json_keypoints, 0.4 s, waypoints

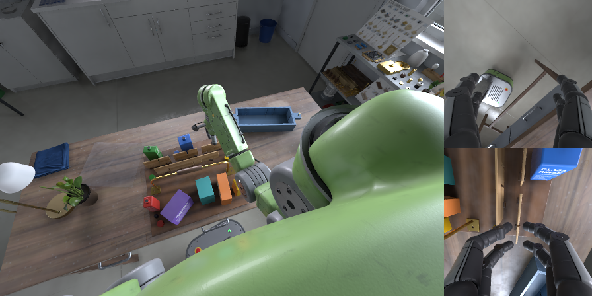R 477 -219 114, 0 -1 -100, 100 -9 0, 16, tips 18 -16 147, 18 16 147, -18 17 147, -18 -16 147. L 63 598 124, 0 0 -100, 89 45 0, 126, tips 18 74 147, 18 -74 147, -18 -74 147, -18 74 147. Base. Head -30 60. Camera 89 -32 769, 43 -25 -87, -50 -87 0
{"right": {"points": [476.8, -217.6, 234.0, 458.4, -216.9, 114.0, 494.8, -220.3, 114.0], "thumb": [18.4, -16.5, 146.7], "index": [18.4, 16.0, 146.5], "middle": [-18.4, 16.5, 146.5], "ring": [-18.4, -16.1, 146.7]}, "left": {"points": [63.3, 597.8, 243.9, 128.6, 630.7, 123.9, -1.9, 564.9, 123.9], "thumb": [18.4, 74.0, 146.6], "index": [18.4, -74.1, 146.5], "middle": [-18.4, -74.1, 146.5], "ring": [-18.4, 74.1, 146.5]}, "base": [0.0, 0.0, 0.000], "head": [-0.523, 1.047]}

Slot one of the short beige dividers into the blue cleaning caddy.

{"right": {"points": [483.8, -185.7, 222.0, 465.9, -182.1, 101.9, 501.9, -189.6, 102.0], "thumb": [18.4, -16.6, 146.7], "index": [18.4, 16.3, 146.6], "middle": [-18.4, 16.1, 146.6], "ring": [-18.4, -16.4, 146.8]}, "left": {"points": [63.4, 597.5, 244.9, 128.6, 630.3, 124.9, -1.9, 564.6, 124.9]}, "base": [0.1, 0.0, 0.000], "head": [-0.520, 1.040]}
